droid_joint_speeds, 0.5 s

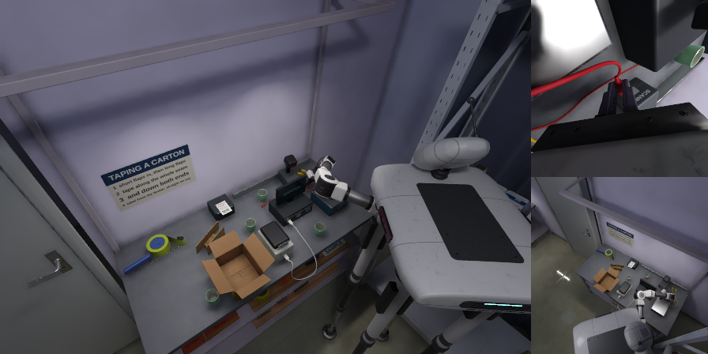R joints -81 104 111 102 112 83 127, 649 407 55, -5 57 -82, -45 72 53, 11. Torso joints 637. Base. Camera -581 551 1253, 73 5 -68, 6 -100 -1

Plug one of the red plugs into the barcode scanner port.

[-0.03, -0.07, 0.04, -0.17, 0.06, -0.11, 0.17, 1.00, 0.000, 0.000, 0.000, 0.000]
